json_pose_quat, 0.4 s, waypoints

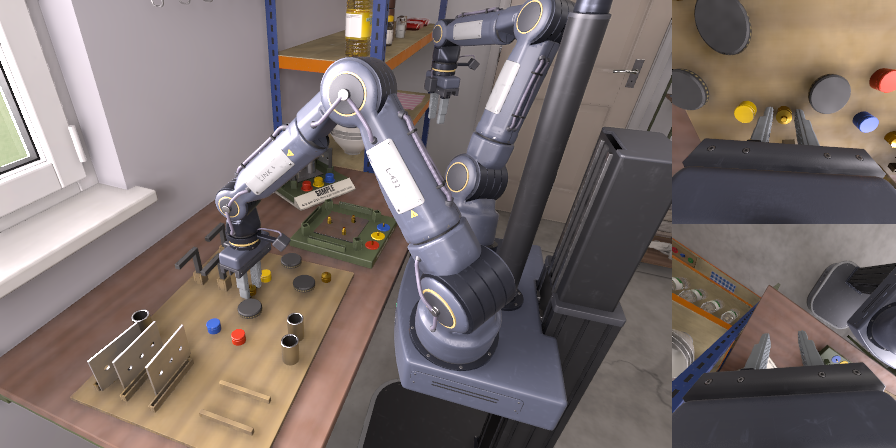R 191 -484 1113, 0 0 -100, -58 81 0, 40. L 489 137 886, 0 0 -100, 14 99 0, 31. Base. Camera 112 713 1482, 26 -80 -54, -95 -31 2
{"right": {"position": [0.191, -0.484, 1.113], "rotation": [0.001, -0.307, 0.952, 0.001], "gripper": 0.040}, "left": {"position": [0.489, 0.137, 0.886], "rotation": [0.001, -0.072, -0.997, -0.001], "gripper": 0.031}, "base": [0.000, 0.000, 0.000]}

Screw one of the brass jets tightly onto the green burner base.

{"right": {"position": [0.191, -0.485, 1.113]}, "left": {"position": [0.488, 0.137, 0.886], "rotation": [0.000, -0.072, -0.997, -0.001], "gripper": 0.000}}
